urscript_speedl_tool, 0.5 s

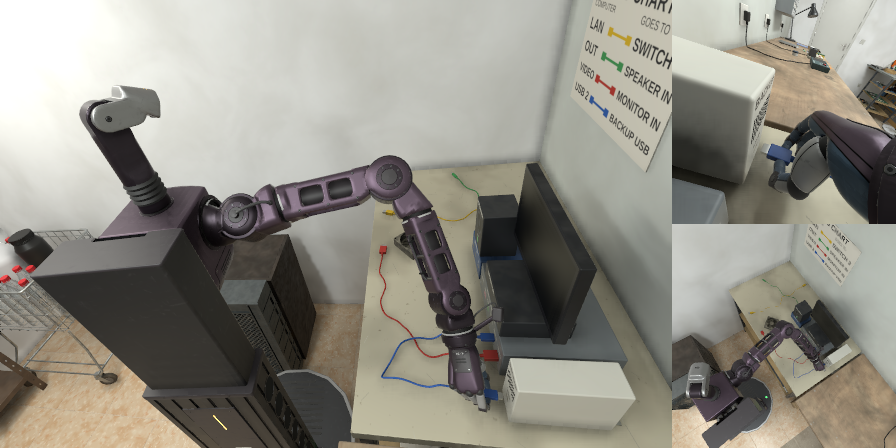R 165 722 310, 38 91 -16, -33 -3 -94, 6, tips 14 25 91, 15 49 94, 5 38 53, -9 36 48, -18 35 43. Base. Camera 1632, -11 62 78, 98 18 0

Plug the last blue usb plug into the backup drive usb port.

speedl(in_tool([0.013, -0.005, 0.008, -0.03, 0.02, 0.05]), a=5)
rq_move(255)
set_thumb([0.000, 0.000, 0.000])
set_index([0.000, 0.000, 0.000])
set_middle([0.000, 0.000, 0.000])
set_ring([0.000, 0.000, 0.000])
set_little([0.000, 0.000, 0.000])
set_base([0.000, 0.000, 0.000])
